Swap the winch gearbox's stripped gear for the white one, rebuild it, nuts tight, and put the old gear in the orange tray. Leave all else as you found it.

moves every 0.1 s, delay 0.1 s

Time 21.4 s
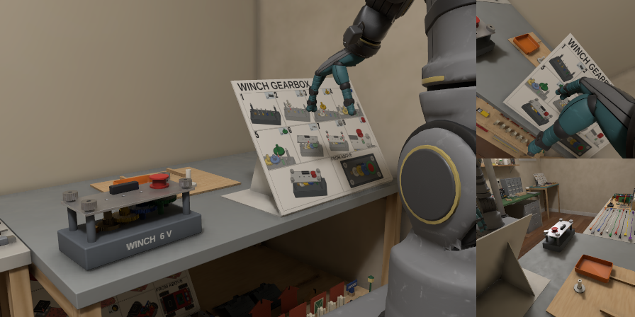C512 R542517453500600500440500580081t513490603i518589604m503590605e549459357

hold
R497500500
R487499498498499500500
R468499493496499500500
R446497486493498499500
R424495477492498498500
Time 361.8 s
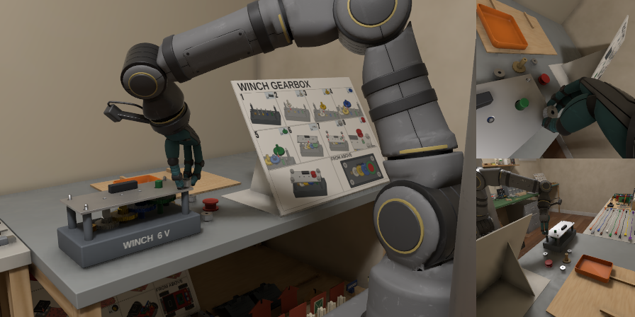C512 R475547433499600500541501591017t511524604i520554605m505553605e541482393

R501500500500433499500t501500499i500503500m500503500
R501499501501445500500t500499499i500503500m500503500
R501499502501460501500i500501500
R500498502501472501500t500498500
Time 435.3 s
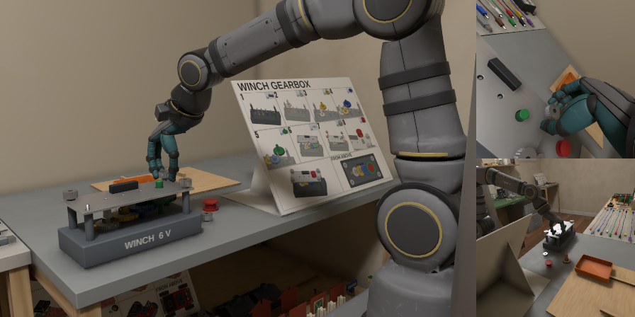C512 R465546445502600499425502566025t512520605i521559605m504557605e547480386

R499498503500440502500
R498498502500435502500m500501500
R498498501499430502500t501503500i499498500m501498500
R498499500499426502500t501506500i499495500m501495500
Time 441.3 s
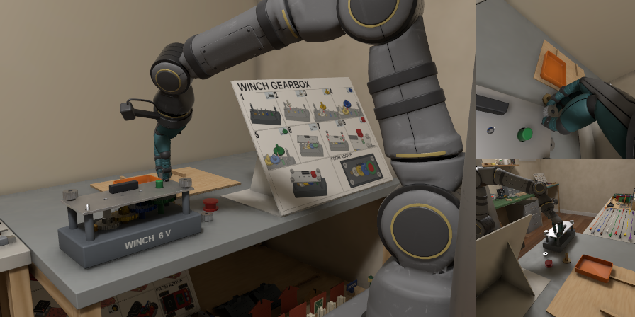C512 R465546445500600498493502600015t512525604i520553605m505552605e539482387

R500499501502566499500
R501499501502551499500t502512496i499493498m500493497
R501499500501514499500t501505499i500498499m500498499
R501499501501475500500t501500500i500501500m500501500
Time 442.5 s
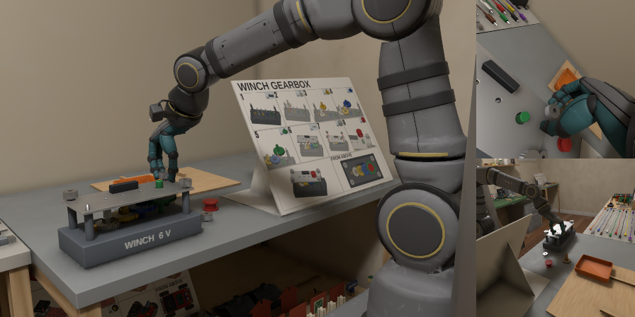C512 R465547445502600499426502567027t512519604i520559605m505559605e547480386

R500498503501442502500
R499498502500438502500
R498498501500432502500
R498498501499427502500t500506500i500495500m500495500
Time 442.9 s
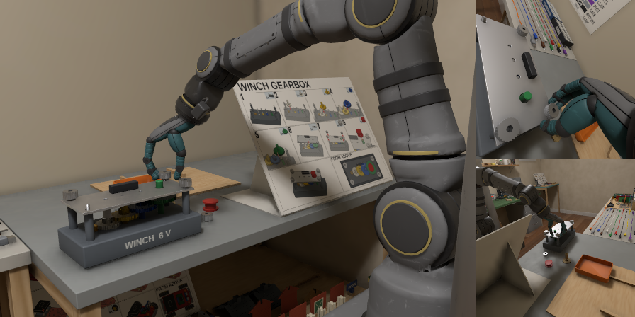C512 R465547445502600500400502507027t512519605i520559605m505559605e545482393

R498499501499424502500
R500499502498439502500t500506500i500495500m500495500
R501500501499472502500t500505500i500495500m500495500
R501500500499509501500t500501500i500499500m500499500
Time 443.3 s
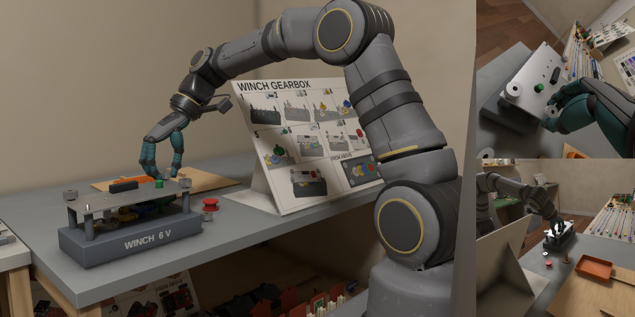C512 R465546446501600501416501445018t512524605i520555606m505554606e539488405

R501499500500542500500t501506498i499496499m500497499
R501500500500561500500t501513496i499494498m500495497
R501500500500572500500t502517494i499492497m500492496
R501499500500572501500
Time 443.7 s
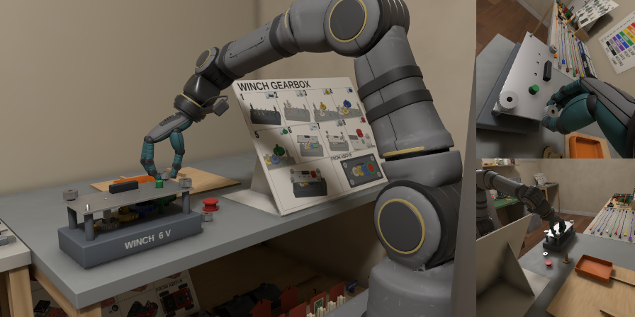C512 R465547445502600500400502493015t512526604i520553605m505553605e544483396

R501499501500567501500t503516495i498491498m500491497
R500499500501560502500
R500499500501557501500i498490497
R500499500501556501500
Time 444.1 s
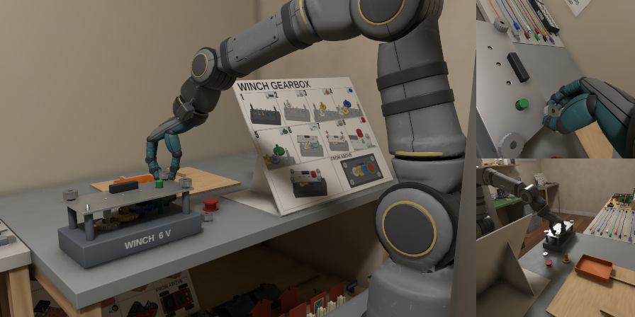C512 R465547445501600499420502560015t512527604i521554606m506554606e547480386

R499499501501557501500
R500499501501562500500
R499499501502568500500
R500498502502573500500
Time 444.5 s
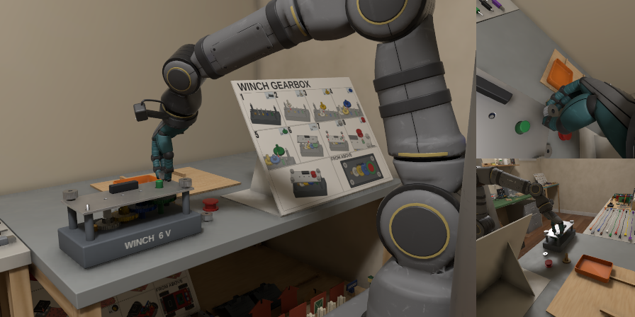C512 R465547445500600498464502593015t512526604i521553605m506553605e545480386

R500498502502575499500
R500498501502566499500
R500499501502551499500t503514496i498494498m499494497
R501499501501514499500t501506498i499498499m500498499
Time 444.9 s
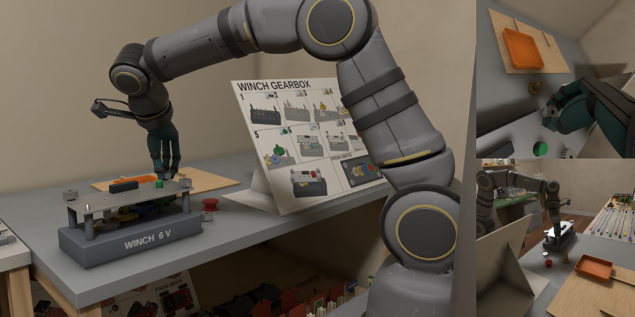C512 R465546445500600499544501590015t512525605i521552605m505552605e527488391

R501499501501475500500t501500500i500501500m500501500
R501499501500445500500t500499500i501501500m501501500
R501499500500431500500t500499500i501502500m500502500
R501499500500428500500t499499500i500503500m500503500
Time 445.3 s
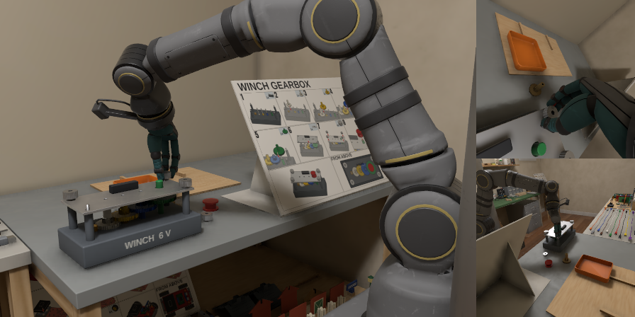C512 R465546446500600499507501600019t512522605i521554605m506554605e536483388

R501500499500428500500t500496499i500505500m500505500
R501499500500433501500
R501499501501438501500t501498500i499503500
R500498503501442502500
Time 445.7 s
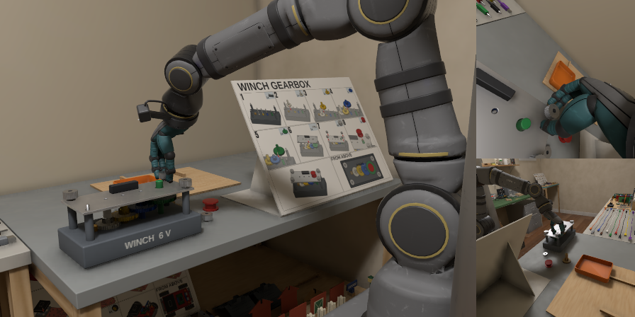C512 R465547445501600498437502577027t512519604i521559605m506559605e547480385

R500498503501443502500
R499498503501442502500
R499499502500438502500
R498498502500432502500
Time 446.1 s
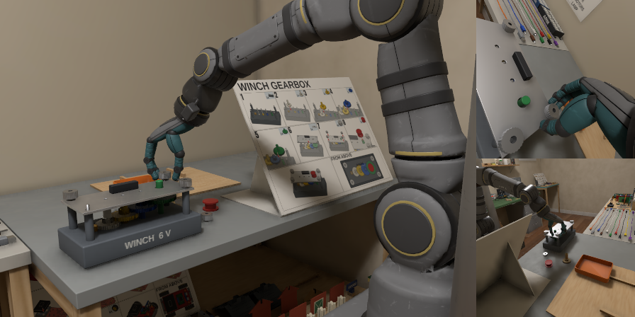C512 R465547445502600500403502525027t513520605i520559605m506559605e546481390

R498499501499427502500t500506500i500495500m500495500
R498499501499424502500
R500499501498434502500t500506500i500495500m500494500
R501499501498456501500t500503500i500495500m500494500
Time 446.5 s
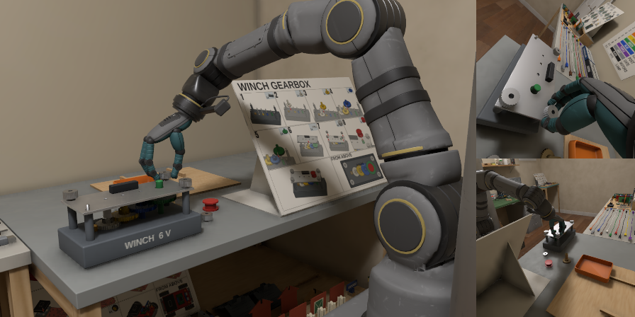C512 R465546446501600501414501449018t513524605i520555605m506554606e539488405

R501500501498477501500t500500499i500497500m500499500
R501500500t500506498i500497499m500497498
Rt500513496i499495498m499495497
Rt501518494i499493497m499492496
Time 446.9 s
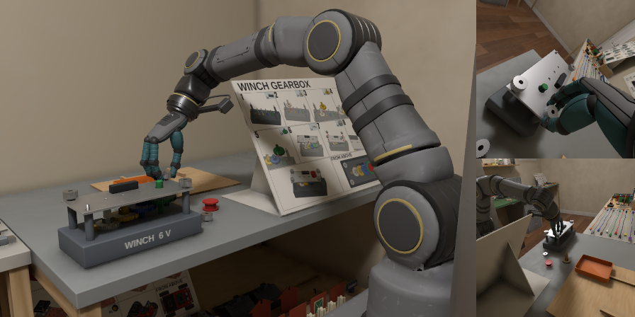C512 R465546446500600500426500433016t513525604i520554605m505553605e536491410

R501499500500501500500t501516495
R500499500500511500500t500511497i499495499m500495498
R500499500500523500500
R500499500500542500500
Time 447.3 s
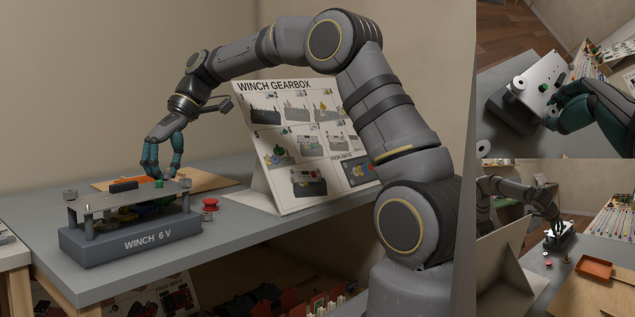C512 R465547446500600500422500437015t513525604i520554605m505553605e537491409

R500499500500558500500
R500499500500568500500
R501499500500571500500t502513496i499494498m500494498
R501499501500568500500t502515495m500493497
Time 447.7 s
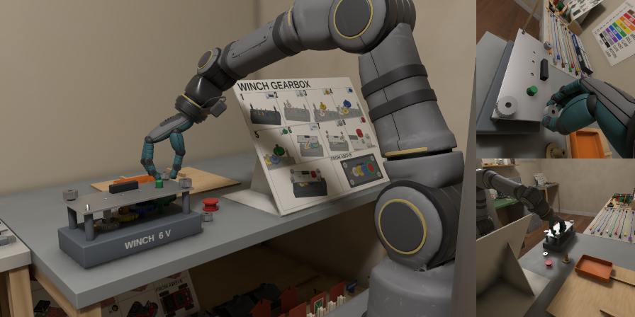C512 R465547445501600499400501504015t512525604i520553605m505553605e544482394

R501499501501562500500t502516495i499493498m500492497
R500499500501557501500
R500499500501555501500t502514496
R499499500501555501500
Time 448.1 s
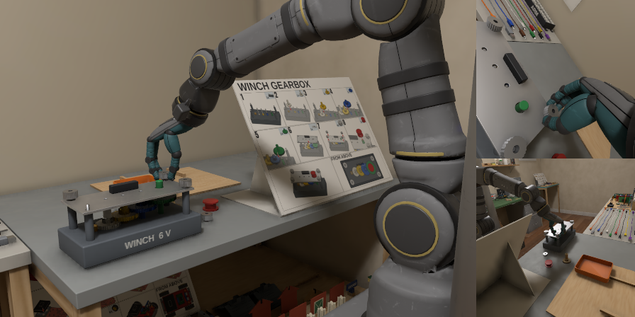C512 R465547445501600499424501564015t512527604i521554605m505554605e547480386

R499499501501558500500
R500499502501564499500i498491497
R500499502502571499500
R500499502502575499500
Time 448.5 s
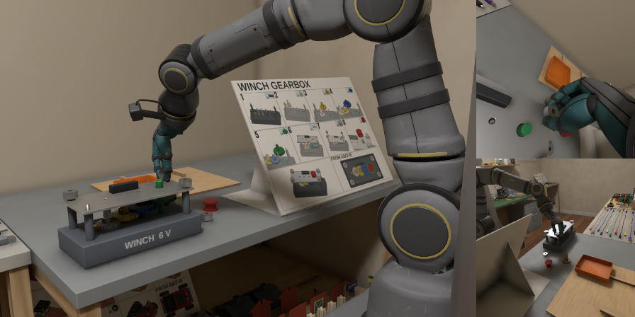C512 R465547445500600498471502596015t512526604i521554605m505554605e544481386

R500499502502572499500
R501499501502562499500
R501499501501538499500t502510497i499496499m500495498
R501499501501498499500t501502500i500499500m500499500
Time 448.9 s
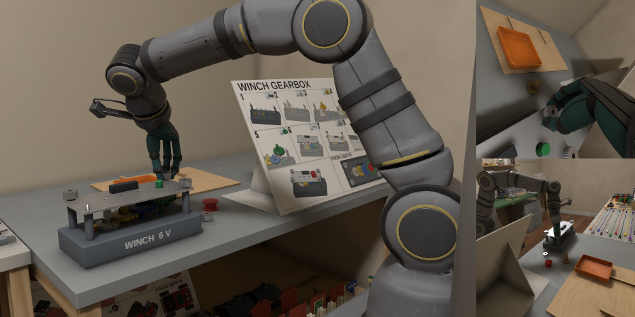C512 R464547445499600499544501590015t512525605i520553605m505553605e529486390

R501499501500462499500t500499500i500501500m500501500
R501499501500437499500t500499500i500502500m500502500
R501499500500429499500t500499500i500503500m500503500
R501500500500427500500t500499500i500503500m500503500
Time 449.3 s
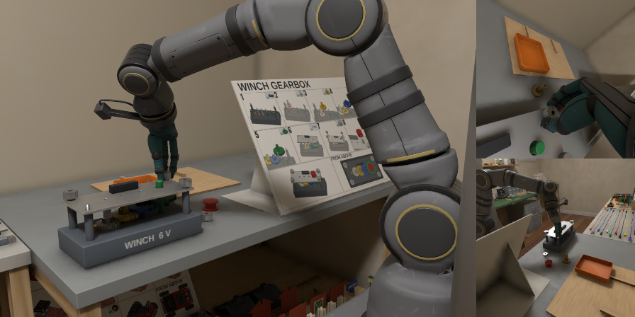C512 R464547446500600499509501600019t512523605i520554605m505555605e533484389

R502500500500429501500t500496499i500504500m500504500
R501499501501435501500t500497500
R501498502501440501500t500498500
R500498503501443501500m500502500
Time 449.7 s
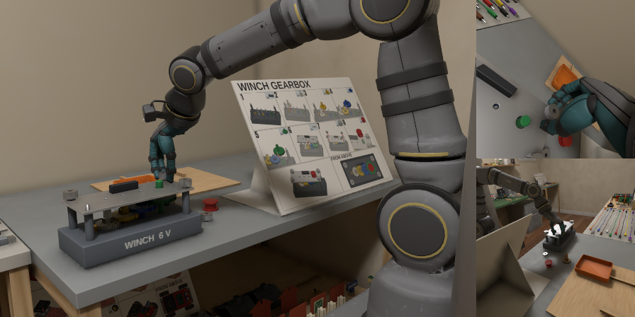C512 R465547445501600498438502578026t512520605i520558605m505558605e546480385

R500499503501443501500m500501500
R499499502500440502500
R499498502500435502500
R498498501499430502500t500503500i500499500m500498500
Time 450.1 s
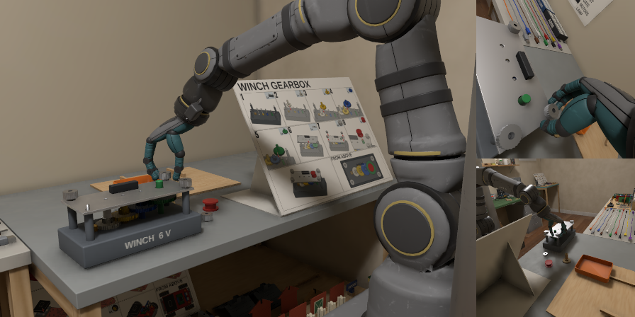C512 R465547445502600500402502518027t512520605i520559605m505560605e546481391

R498498501499426502500t500506500i500495500m500495500
R499499501498426502500t500506500m500495500
R500499501498451502500t500505500i500495500m500495500
R501500501498486502500t500501500i500495500m500495500
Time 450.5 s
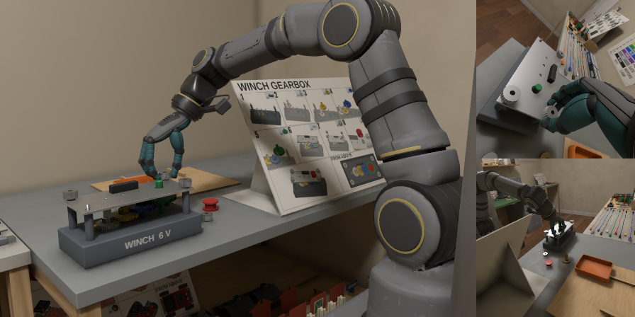C512 R465546446501600501413502451019t513524605i520555605m505555605e540486403

R501500500499524501500i499500500m500495500
R501500500500551500500t500507498i499498499m500498499
R501500500500566500500t501514496i499495498m500496497
R502500500500571500500t503519493i499492497m500493496
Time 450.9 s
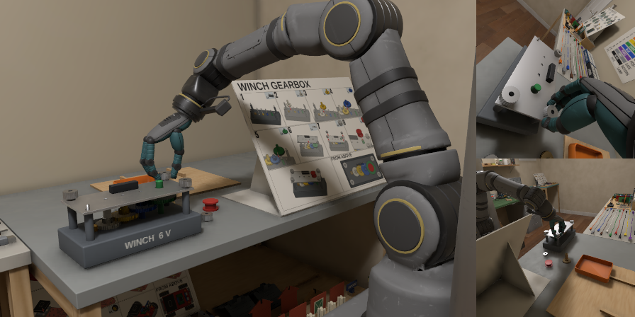C512 R465547446501600500402501481016t511525605i520554605m505553605e542484398

R501499500500569501500t503518494i499492498
R501499500500563501500
R500499500500558501500t504515495
R499499500501556501500i498491497m499492497
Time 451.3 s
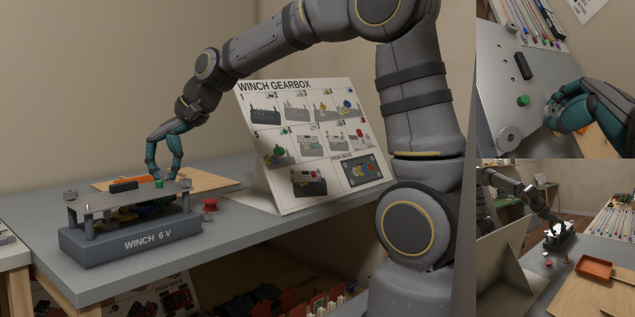C512 R465547445501600499410502544015t512527604i521554605m506554605e547480389

R499499500501556501500
R499498500501558501500
R499498501501564500500
R499498502502570500500
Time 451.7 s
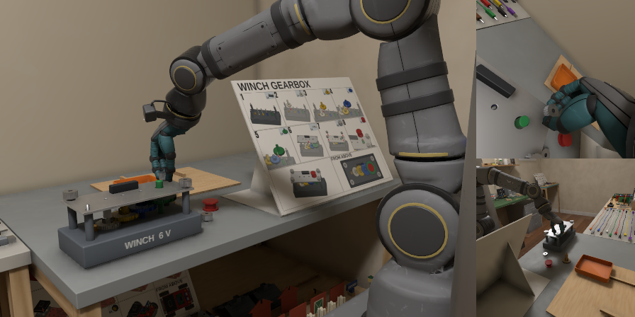C512 R465547445500600498452502588014t512527604i521554605m505553605e546480385

R499498502502575499500
R500498502503573499500
R500498501502563499500
R500498501502541499500t502511497i499495499m500496498
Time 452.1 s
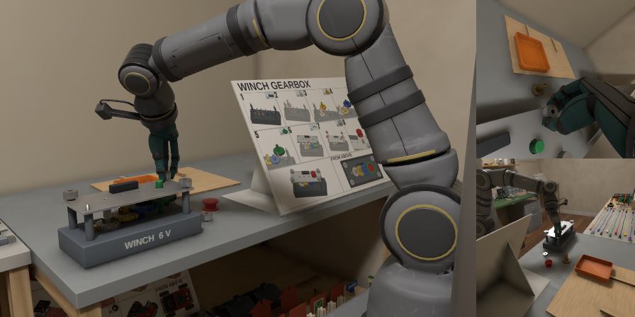C512 R465547445500600499528501596015t512526604i520553605m505552605e533484389

R500498501501502500500t501503500i500499500m500499500
R501498502501465500500t501500500i500501500m500501500
R501499501500440500500t501499500i500502500m500501500
R501499501500430500500t500499500i500503500m500502500
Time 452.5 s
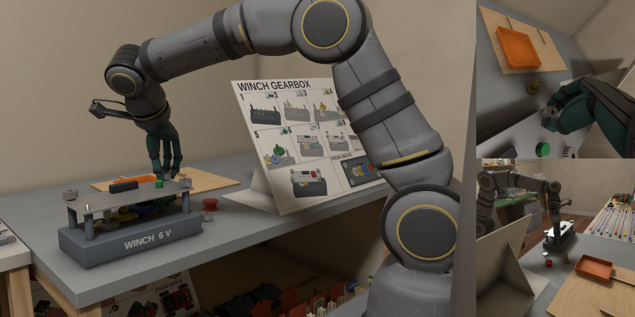C512 R464547446500600499521501598019t513523605i521554605m505554605e533484389

R501500500500428500500t500499499i500503500m500503500
R501500500500429500500t499497499i500503500m500504500
R501499500501434501500
R501499501501439501500t500498500m500503500
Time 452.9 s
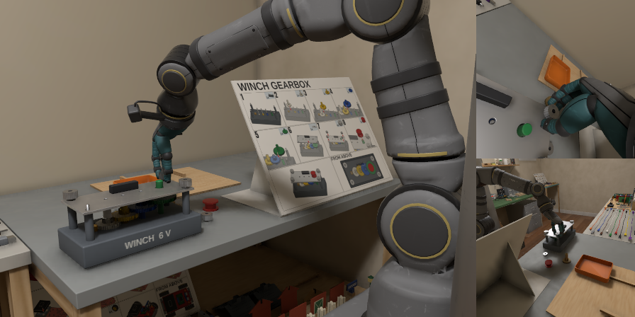C512 R465547445501600498446502584024t512521604i521558605m505557605e546480385

R500499502501443501500
R500499503501443501500
R499498503500441502500
R499498502499436502500
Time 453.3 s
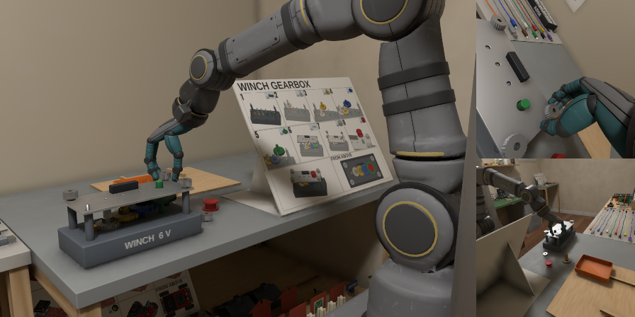C512 R465547445502600500407502536027t512520604i521560606m505559605e547480388

R498498501499431502500t500501500i499499500m501499500
R498499499499426502500t500505500i500498499m501496500
R500499498498424502500i501498499
R501500500498440502500t500504500i500501500m500495500
